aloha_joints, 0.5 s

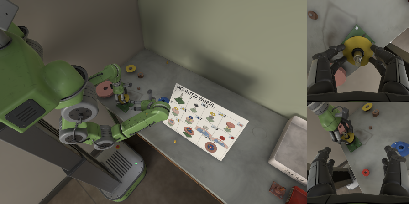R joints 32 -32 44 99 165 161 139, 362 -154 189, 17 76 -62, 82 -46 -33, 126, tips 18 -74 147, 18 74 147, -18 74 147, -18 -74 147. L joints -30 -38 67 74 47 -130 117, 353 40 96, 0 0 -100, -76 -65 0, 61, tips 19 38 147, 18 -39 146, -18 -38 147, -18 38 146. Torso joints 837. Base. Camera 21 -627 1017, 38 42 -82, 65 -76 -8
[-0.521, -0.664, 1.173, 1.297, 0.826, -2.273, 2.047, 0.48, 0.019, 0.038, 0.147, 0.018, -0.039, 0.146, -0.018, -0.038, 0.147, -0.018, 0.038, 0.146, 0.553, -0.553, 0.762, 1.722, 2.877, 2.806, 2.432, 1.00, 0.018, -0.074, 0.147, 0.018, 0.074, 0.147, -0.018, 0.074, 0.147, -0.018, -0.074, 0.147, 0.837, 0.000, 0.000, 0.000]

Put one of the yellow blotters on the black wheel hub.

[-0.519, -0.656, 1.143, 1.299, 0.803, -2.236, 2.021, 0.47, 0.019, 0.038, 0.147, 0.018, -0.036, 0.147, -0.018, -0.039, 0.146, -0.018, 0.037, 0.147, 0.554, -0.553, 0.762, 1.722, 2.877, 2.807, 2.432, 1.00, 0.018, -0.074, 0.147, 0.018, 0.074, 0.147, -0.018, 0.074, 0.147, -0.018, -0.074, 0.147, 0.837, 0.000, 0.000, 0.000]
